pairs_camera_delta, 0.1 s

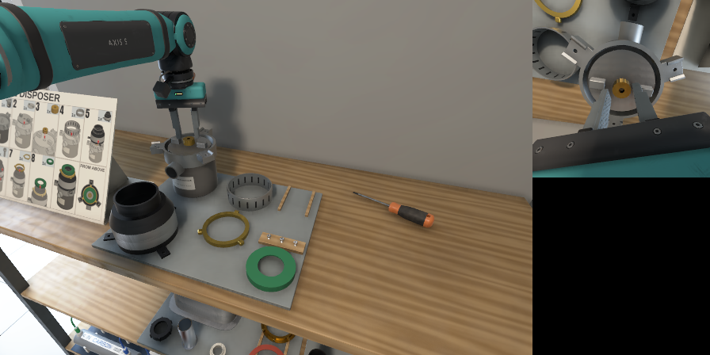R -200 -113 693, 0 84 55, -100 4 -7, 34. Base. Camera 461, 0 -83 -55

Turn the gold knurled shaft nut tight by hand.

position x=-1 y=+0 z=+0 rotation rx=+0.0 ry=-28.2 rz=-18.0
